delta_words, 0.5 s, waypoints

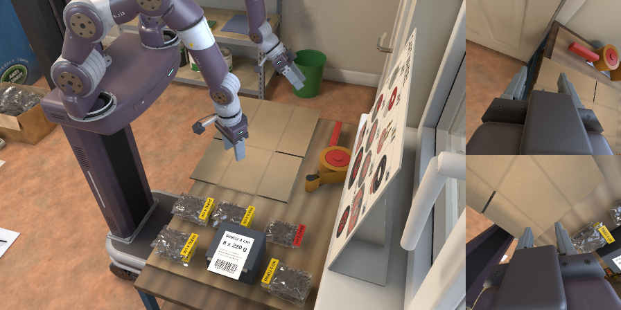R -39 757 812, 6 100 7, 56 3 -83, 46. L 193 772 1167, 61 72 -34, -23 -25 -94, 64. Base. Camera 896, -4 69 72, 100 6 0

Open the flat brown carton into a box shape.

R right 7 down 29 near 40 tipaway 1 ccw 18 tipright 2 close 4 L left 25 down 28 near 6 tipnear 3 cw 7 tipleft 20 close 5 B500500500
